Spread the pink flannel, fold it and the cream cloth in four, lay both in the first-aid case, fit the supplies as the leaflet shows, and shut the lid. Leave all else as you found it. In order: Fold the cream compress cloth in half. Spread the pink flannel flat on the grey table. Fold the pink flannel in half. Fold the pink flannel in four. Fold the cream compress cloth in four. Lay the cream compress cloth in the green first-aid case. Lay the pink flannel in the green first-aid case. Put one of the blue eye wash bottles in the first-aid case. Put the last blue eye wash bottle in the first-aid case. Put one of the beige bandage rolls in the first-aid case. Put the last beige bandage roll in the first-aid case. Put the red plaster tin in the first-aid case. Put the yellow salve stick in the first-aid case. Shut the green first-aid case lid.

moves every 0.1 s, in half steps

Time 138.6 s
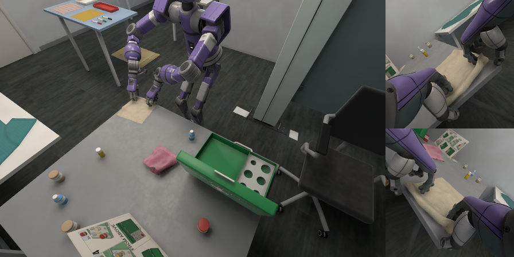C552 R394722497500600499484499401044t515517624i523576625m506575625r490540566e390648591 L427722483499600499564501577044t515483624i523425625m506424625r490460566e494640457

Li501499500
Ri501501500
Rm500502501 Lm501499501
Li501498500
hold
Ri501502500
Rm501503501
Lm500499502
Rt500503500i500499501m500499501 Lt500497500i500501501m500502501
Rt500505500i500496501m500496501 Lt500495500i500504501m500504501
Lt500495500i500504500m500504500
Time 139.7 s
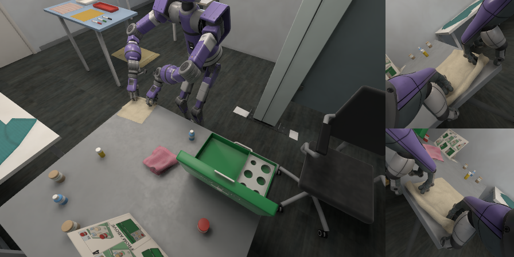C552 R394722496500600499483499401041t515519624i524575625m506574625r490540566e390649591 L427722482499600499564502577041t515481624i524425626m506425625r490460566e494640457

Rt500504500i500495500m500495500 Lt500495500i500506500m500505500
Rt500504500i500494500m500495500 Lt500496500i500506500m500505500
Ri500494500m500495500 Lt500496500
Rt500504500i500494500m500495500 Lt500496500i500505500m500504501
